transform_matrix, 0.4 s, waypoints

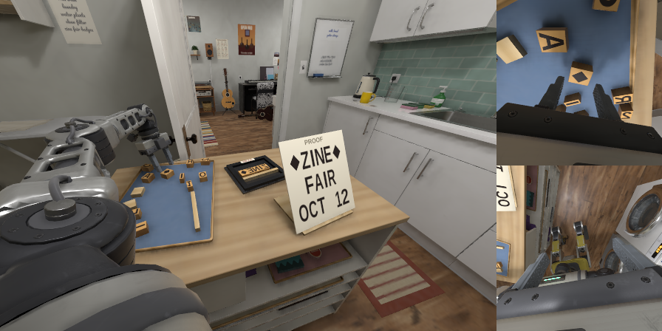R 300 -163 430, 0 0 -100, 0 -100 0, 110. L 271 712 59, 8 -19 -98, 92 39 0, 52. Base. Head 45 32. Camera 104 63 414, 60 60 -52, 71 -71 0
right matrix: 1.000 0.000 0.000 0.300 0.000 -1.000 0.000 -0.163 0.000 0.000 -1.000 0.430; gripper: 0.110
left matrix: -0.380 0.921 0.085 0.271 0.901 0.389 -0.193 0.712 -0.210 0.003 -0.978 0.059; gripper: 0.052
base: 0.000 0.000 0.000
head: 0.785 0.552

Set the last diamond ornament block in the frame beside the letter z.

left matrix: -0.377 0.923 0.083 0.270 0.902 0.386 -0.193 0.713 -0.210 0.003 -0.978 0.036
head: 0.784 0.552
